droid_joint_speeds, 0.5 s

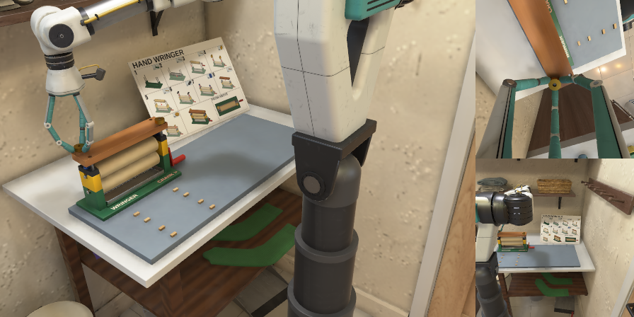R joints 88 -1 -104 68 93 -76 -57, 621 126 200, 0 0 -100, -59 81 0, 21, tips 0 -16 198, 15 9 199, -15 9 199. Torso joints 507. Base. Camera -306 624 706, 56 -67 -49, -77 -63 -3

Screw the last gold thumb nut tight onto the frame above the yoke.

[0.02, -0.01, -0.04, 0.00, 0.03, 0.03, 1.98, 0.96, 0.000, -0.007, 0.003, 0.009, 0.004, 0.006, -0.011, 0.004, 0.004, 0.002, 0.000, 0.000, 0.000]
